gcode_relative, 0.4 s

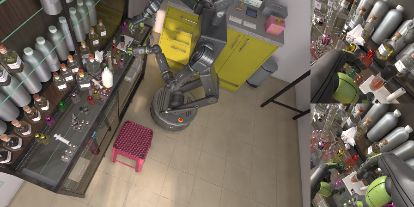R 509 -35 209, 0 0 -100, 94 35 1, 40, tips 15 19 124, 24 74 126, 6 74 125, -10 40 66, -22 39 60. L 541 -10 80, 70 -58 -42, -64 -77 1, 50, tips 15 -14 124, 24 -79 125, 7 -80 125, -10 -41 66, -21 -39 59. Base. Camera 313 1059 1142, -5 -50 -86, -97 -18 16

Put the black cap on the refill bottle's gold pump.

T1 G91 G1 X-0.4 Y0.1 Z-0.1 A0.0 B0.0 C0.0 S39.8
T2 G91 G1 X-45.1 Y8.1 Z10.7
